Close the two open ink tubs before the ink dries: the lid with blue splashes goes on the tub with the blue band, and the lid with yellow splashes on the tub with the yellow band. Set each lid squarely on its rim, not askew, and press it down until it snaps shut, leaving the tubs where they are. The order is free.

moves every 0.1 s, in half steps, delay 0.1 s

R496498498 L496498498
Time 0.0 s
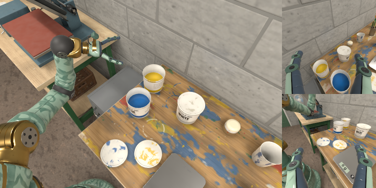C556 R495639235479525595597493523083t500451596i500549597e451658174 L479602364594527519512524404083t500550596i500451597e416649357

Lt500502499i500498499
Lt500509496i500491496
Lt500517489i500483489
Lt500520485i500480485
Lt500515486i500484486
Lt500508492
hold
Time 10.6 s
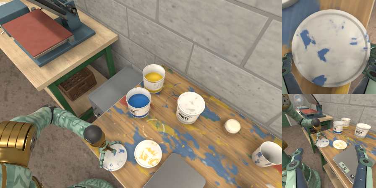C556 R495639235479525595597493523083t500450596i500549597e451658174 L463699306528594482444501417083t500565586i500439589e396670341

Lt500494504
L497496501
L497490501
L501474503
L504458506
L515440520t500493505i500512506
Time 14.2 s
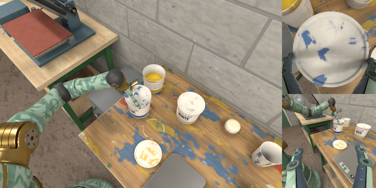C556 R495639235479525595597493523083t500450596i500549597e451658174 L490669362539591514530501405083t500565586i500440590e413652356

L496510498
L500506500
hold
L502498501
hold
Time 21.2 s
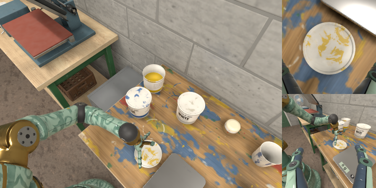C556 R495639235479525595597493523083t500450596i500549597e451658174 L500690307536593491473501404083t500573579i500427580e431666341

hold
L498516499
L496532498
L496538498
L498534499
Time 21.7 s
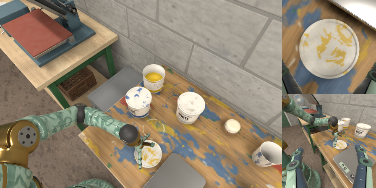C556 R495639235479525595597493523083t500450596i500549597e451658174 L500695307536593491473501404083t500573579i500427580e430667340

L498524499
L497516501
L497508501
hold
L498500499
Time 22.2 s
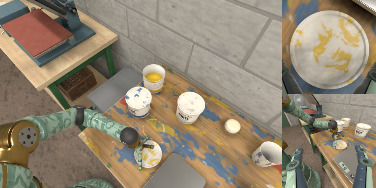C556 R495639235479525595597493523083t500450596i500549597e451658174 L500700307536593491473501404083t500573579i500427580e428669339

Lt500497503i500506505
Lt500488510i500512510
Li500512509
Lt500490507i500512508
Lt500505496i500501501
Lt500503498i500506504
Lt500501500i500507505
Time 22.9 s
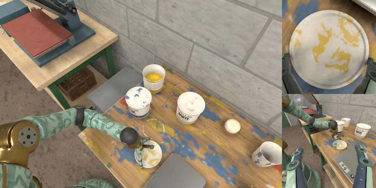C556 R495639235479525595597493523083t500450596i500549597e451658174 L500700307536593491473501404083t500567585i500436587e429669339

Lt500497502i500508505
Lt500495503i500508504
Lt500495503i500508504
Lt500494504i500509504
Lt500494505i500509505
Lt500493505i500511506
Lt500492506i500513507
Li500514507
hold
L498494499
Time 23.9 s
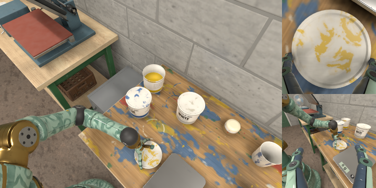C556 R495639235479525595597493523083t500450596i500549597e451658174 L500699307536593491473501404083t500566585i500440590e429669339

L497486501
L499468502
L499448506501496498500
L500426520501484498500e517476517
L501410536499472497500
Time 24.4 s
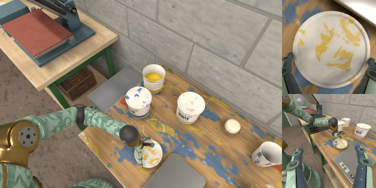C556 R495639235479525595597493523083t500450596i500549597e451658174 L500691308537593492475502403083t500566586i500440590e431665341

L503410554500466496500
L504418571502466496500
L506430582502466496500
L505440588502466496500
L506450596501466498500
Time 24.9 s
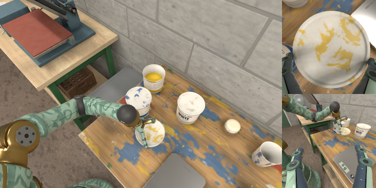C556 R495639235479525595597493523083t500450596i500549597e451658174 L502670326540591504506502400083t500566586i500440590e432657347

L506458600501466498500
L508466601502468496500
L507474603502468496500
L506480605502466496500
L506484605502466496500
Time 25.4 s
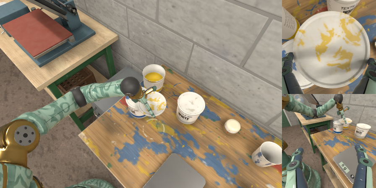C556 R495639235479525595597493523083t500450596i500549597e451658174 L505661354539590517536502407083t500566586i500440590e432650352

L508490605502466496500e513474506
L508496605502466496500
L506504605502468496500
L506512600502470496500
L506520587502476496500
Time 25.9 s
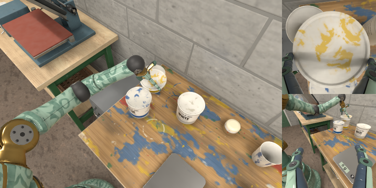C556 R495639235479525595597493523083t500450596i500549597e451658174 L508661383534589529563501422083t500566586i500440590e437643352

L504526571501486498500
L501530545500494500500
L498528523
L498516508
L497504501
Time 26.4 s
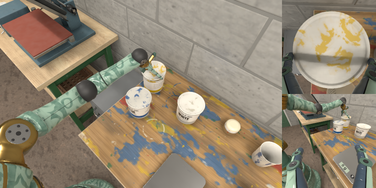C556 R495639235479525595597493523083t500450596i500549597e451658174 L509668397532589532570501428083t500566586i500440590e442641350

hold
hold
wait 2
L495496496
L496496494
hold
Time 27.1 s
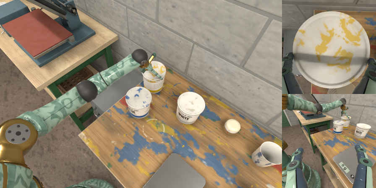C556 R495639235479525595597493523083t500450596i500549597e451658174 L509668397532589533570501428083t500566586i500440590e442641350

hold
hold
L498504499
L498512499501500503500i500514507
L496512498
L496508498
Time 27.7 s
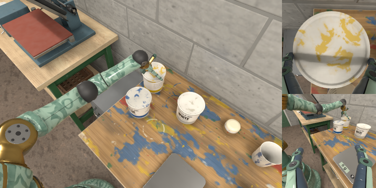C556 R495639235479525595597493523083t500450596i500549597e451658174 L509670397531589533570502428083t500566586i500440590e443641349

L498504499
L500502500
L500500500
hold
L499500497496500503500
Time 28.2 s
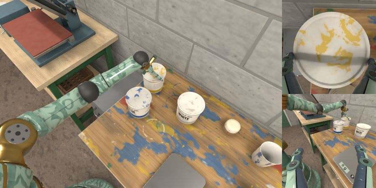C556 R495639235479525595597493523083t500450596i500549597e451658174 L510671398531589533570502428083t500566586i500440591e444641349

L499500497496500505500
L499500497496500505500
L496502498496500505500t500494504i500510505
Lt500498501i500503502
Lt500501499i500499499
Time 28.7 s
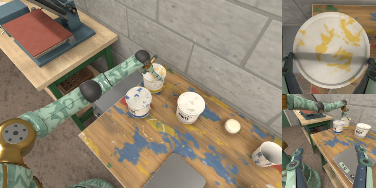C556 R495639235479525595597493523083t500450596i500549597e451658174 L510672398527592529570502428083t500566585i500440590e447638347

Lt500503498i500497498
Lt500505496i500495496
Lt500507494i500487489
Lt500504496i500489491
hold
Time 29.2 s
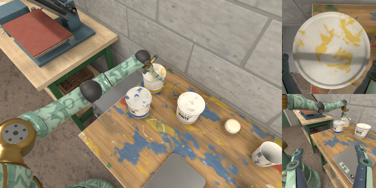C556 R495639235479525595597493523083t500450596i500549597e451658174 L510672398527592529570502428083t500572580i500429582e447638347

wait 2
L497496496
L498486495
L500474491t500497503i500505505
L499474493499500497500t500488510i500512509
L497480496498500495500
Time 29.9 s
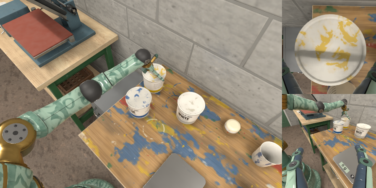C556 R495639235479525595597493523083t500450596i500549597e451658174 L511669397528592529570502428083t500572581i500430583e447637348

L496486498t500491507
L495494496501500498500t500495503i500509505
Lt500497502i500512507
L496498498t500490506i500509506
Li500502501
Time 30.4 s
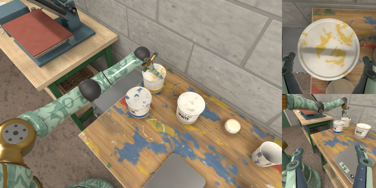C556 R495639235479525595597493523083t500450596i500549597e451658174 L511667397530591529570500428083t500559590i500446593e447637348

Lt500497502i500501501
Lt500497502i500503502
Li500503502
Lt500498501
Lt500499501
